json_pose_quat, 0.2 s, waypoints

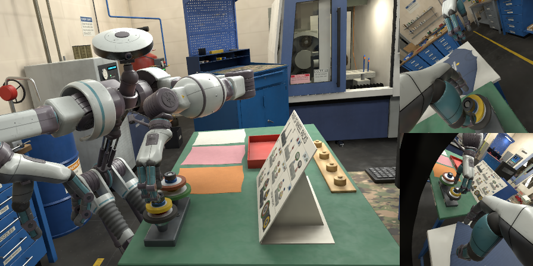R 582 -656 224, 0 -1 -100, 32 95 -1, 58, tips 21 18 154, 30 97 155, 6 97 155. L 566 -360 155, 0 -1 -100, -46 89 -1, 58, tips 21 -19 153, 30 -97 154, 6 -97 155. Base. Camera 1184 -946 546, -57 77 -28, 82 57 -11
{"right": {"position": [0.582, -0.656, 0.224], "rotation": [0.000, 0.160, 0.987, -0.003], "gripper": 0.058, "thumb": [0.021, 0.018, 0.154], "index": [0.030, 0.097, 0.155], "middle": [0.006, 0.097, 0.155]}, "left": {"position": [0.566, -0.360, 0.155], "rotation": [0.000, -0.236, 0.972, -0.005], "gripper": 0.058, "thumb": [0.021, -0.019, 0.153], "index": [0.030, -0.097, 0.154], "middle": [0.006, -0.097, 0.155]}, "base": [0.000, 0.000, 0.000]}

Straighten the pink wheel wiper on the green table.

{"right": {"gripper": 0.059, "thumb": [0.022, 0.018, 0.154]}, "left": {"position": [0.567, -0.356, 0.182], "thumb": [0.022, -0.018, 0.153]}}
